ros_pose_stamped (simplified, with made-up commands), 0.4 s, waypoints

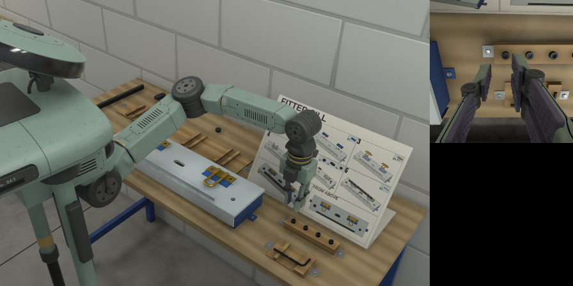R 638 -343 102, 1 -1 -100, 13 -99 1, 24. Base. Camera -156 -898 976, 54 60 -59, 75 -67 1
pose: {position: {x: 0.6382, y: -0.3426, z: 0.1018}, orientation: {x: 0.998, y: 0.067, z: 0.005, w: 0.003}}
gripper: {position: 0.0244}
base: {forward: 0.0000, left: 0.0000, turn_left: 0.000}

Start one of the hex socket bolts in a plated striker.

pose: {position: {x: 0.6403, y: -0.3492, z: 0.0384}, orientation: {x: 0.998, y: 0.067, z: 0.001, w: -0.002}}
base: {forward: -0.0001, left: 0.0001, turn_left: 0.000}
